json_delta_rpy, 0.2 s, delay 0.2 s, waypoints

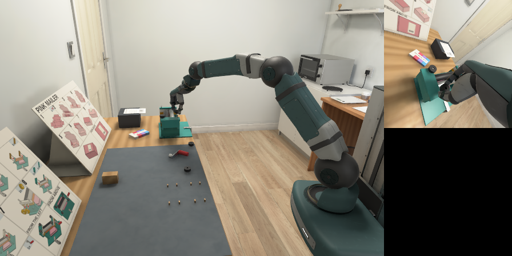R 587 -466 136, 2 -2 -100, 74 -68 3, 9, tips 16 31 124, 16 64 125, 7 45 62. Base. Camera 444 652 527, 6 -92 -39, -100 -7 1

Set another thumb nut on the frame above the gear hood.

{"arm": {"position": {"x": -1.7, "y": 0.0, "z": -7.1}, "rotation": {"roll": 0.1, "pitch": -0.1, "yaw": 0.1}, "grip": 0.00, "thumb": {"thumb_x": 1.8, "thumb_y": 16.1, "thumb_z": -5.1}, "index": {"index_x": 2.1, "index_y": -15.9, "index_z": -5.1}, "middle": {"middle_x": 0.0, "middle_y": 0.0, "middle_z": -0.1}}}
